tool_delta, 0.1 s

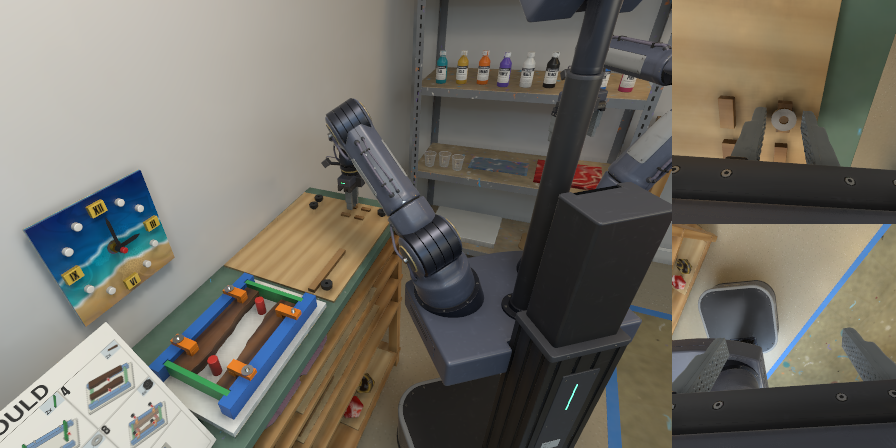R 629 456 1049, 0 100 0, 98 0 20, 110. L 6 704 1165, 0 100 0, 46 0 89, 33. Base. Camera 1591, -4 56 83, 100 7 0

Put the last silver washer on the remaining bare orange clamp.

R500500500 L500499500500500500467 B500500500
